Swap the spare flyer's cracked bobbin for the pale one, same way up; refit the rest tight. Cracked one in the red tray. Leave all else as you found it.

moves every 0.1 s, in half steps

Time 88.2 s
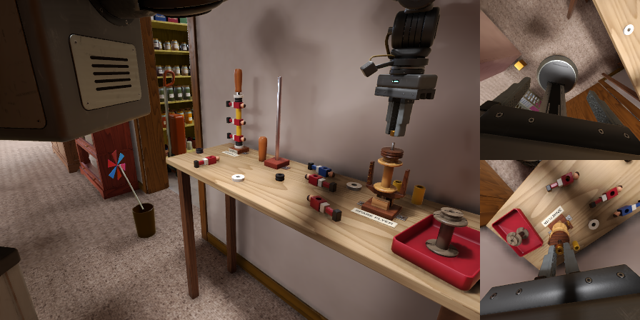C519 R588537392500600500473500596015e533440404 L419507402500600500599500484110e367402415

hold
hold
R498500499
hold
hold
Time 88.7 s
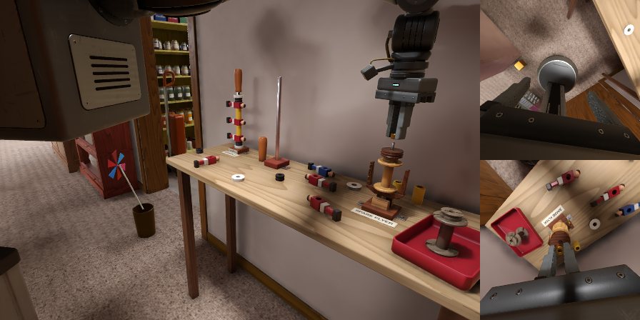C519 R588538391500600500473500596015e534442404 L419507402500600500599500484110e367402415

R499504502
R499508502
R500510500
R500512500
R500512500
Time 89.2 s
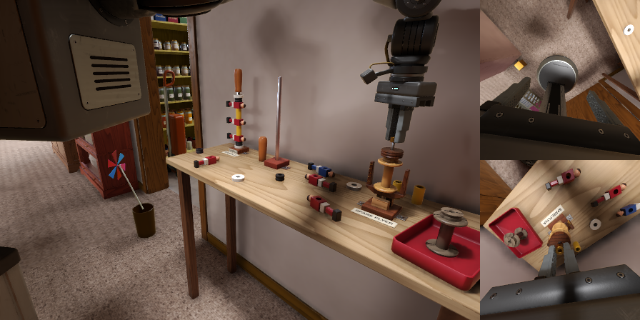C519 R588540392500600500473500596015e534443405 L419507402500600500599500484110e367402415

R500512500
R498512499
R498514499
R500516500
R500518500
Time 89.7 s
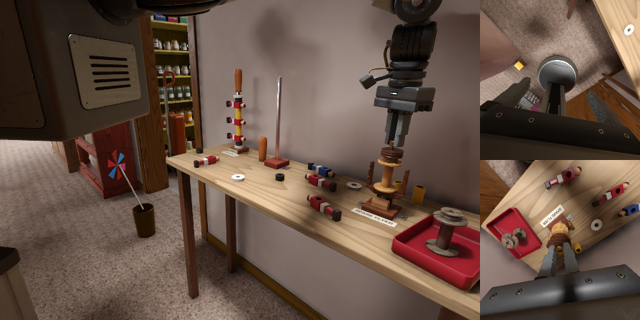C519 R589543392500600500473500596015e535445405 L419507402500600500599500484110e367402415

R498518499
R498516499
R498516499
R500516500
R500518500
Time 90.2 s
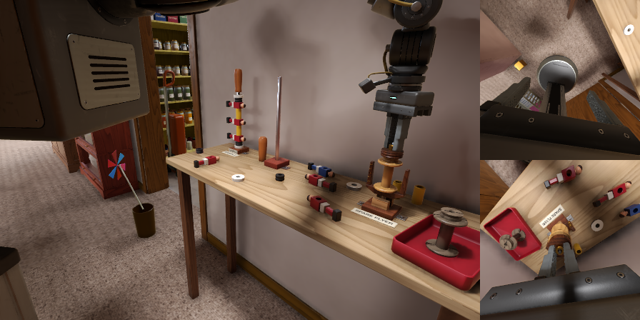C519 R588545392500600500473500596015e535447405 L419507402500600500599500484110e367402415

R500520500
hold
hold
R498510499499500502535
R498502499
R498500499
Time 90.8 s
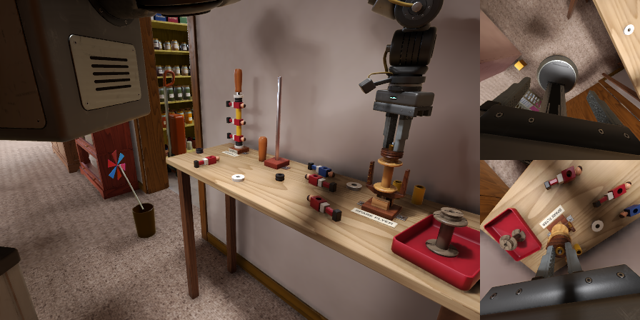C519 R588545392500600500473500596028e535447405 L419507402500600500599500484110e367402415

R500496500
R498480499
R500464500
R500444500e491454490
R500430500
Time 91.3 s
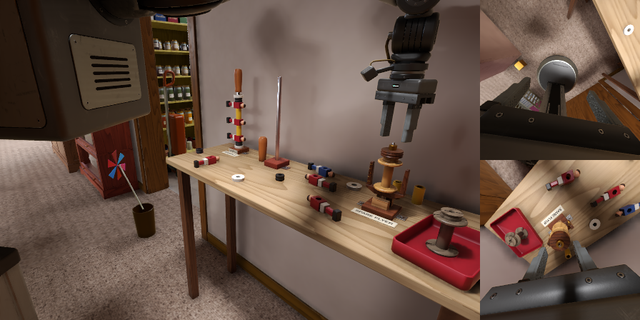C519 R588537392500600500473500596050e534442404 L419507402500600500599500484110e367402415

R498426499
R499434497
R500450500
R500468500
R500484500
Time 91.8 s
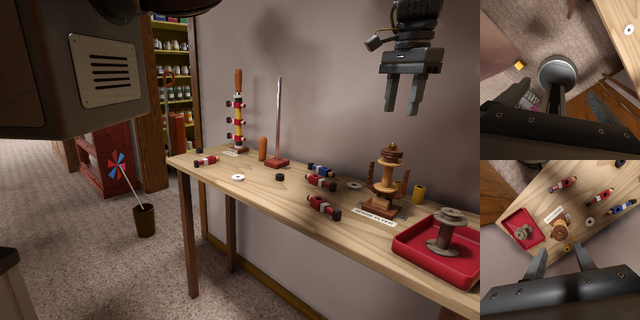C519 R588524391500600500473500596050e531432402 L419507402500600500599500484110e367402415

hold
R500500500
hold
hold
hold
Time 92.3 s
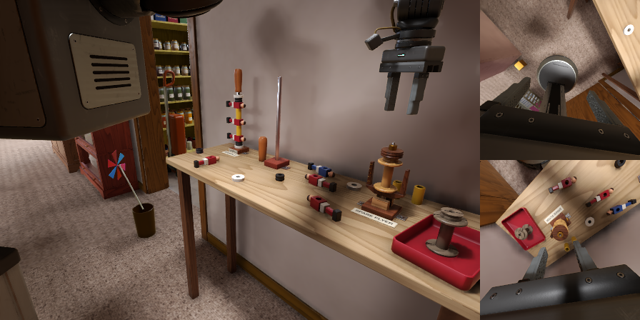C519 R588523391500600500473500596050e531431402 L419507402500600500599500484110e367402415

hold
hold
hold
hold
hold
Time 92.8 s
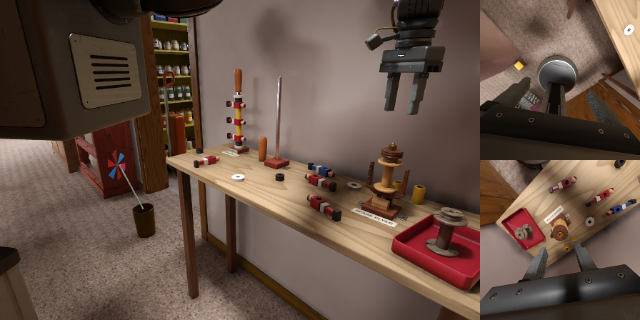C519 R588523391500600500473500596050e531431402 L419507402500600500599500484110e367402415

done
